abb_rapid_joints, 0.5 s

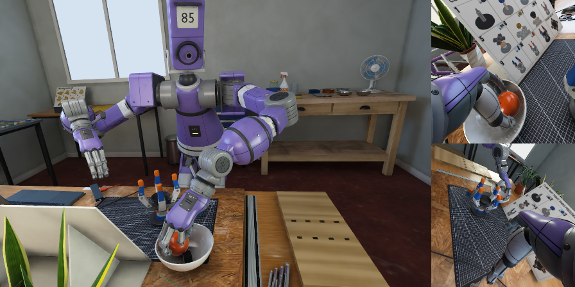R joints 41 61 6 129 81 -84 -8, 416 -258 171, 0 -1 -100, 70 71 -1, 96, tips 15 -12 123, 21 106 124, 4 106 125, -13 107 122. L joints 118 34 -107 84 82 -33 29, 612 57 63, -10 -18 -98, -87 49 0, 64, tips 15 -7 124, 24 -86 125, 7 -87 126, -10 -40 66. Torso joints 359. Base. Camera 1081 223 479, -94 -11 -32, -11 99 -4
T_ROB_R: MoveAbsJ [40.9,60.8,6.0,128.7,81.1,-83.6,-8.5], vmax, fine, tool0;
T_ROB_R: g_MoveTo 96.0;
T_ROB_R: Set_thumb [15.1,-12.1,123.0];
T_ROB_R: Set_index [21.1,105.7,124.2];
T_ROB_R: Set_middle [4.0,106.4,125.3];
T_ROB_R: Set_ring [-12.5,106.8,121.6];
T_ROB_L: MoveAbsJ [117.6,34.5,-106.5,84.0,82.0,-32.9,29.4], vmax, fine, tool0;
T_ROB_L: g_MoveTo 64.1;
T_ROB_L: Set_thumb [15.0,-7.4,124.1];
T_ROB_L: Set_index [23.5,-86.1,125.4];
T_ROB_L: Set_middle [6.5,-86.9,125.5];
T_ROB_L: Set_ring [-9.9,-39.8,66.3];
Set_torso [358.8];
Set_base [0.0,0.0,0.0];

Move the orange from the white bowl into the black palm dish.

T_ROB_R: MoveAbsJ [41.0,60.9,6.0,128.7,81.2,-83.7,-8.5], vmax, fine, tool0;
T_ROB_R: Set_thumb [14.9,-12.0,123.1];
T_ROB_R: Set_index [21.1,105.6,124.3];
T_ROB_R: Set_middle [3.9,106.3,125.3];
T_ROB_R: Set_ring [-12.6,106.7,121.6];
T_ROB_L: MoveAbsJ [117.7,34.0,-108.0,83.3,82.6,-31.5,29.2], vmax, fine, tool0;
T_ROB_L: g_MoveTo 62.8;
T_ROB_L: Set_thumb [15.0,-9.4,124.1];
T_ROB_L: Set_index [23.5,-84.6,125.4];
T_ROB_L: Set_middle [6.5,-85.5,125.6];
T_ROB_L: Set_ring [-9.9,-39.8,66.4];
Set_base [-0.1,0.0,0.0];
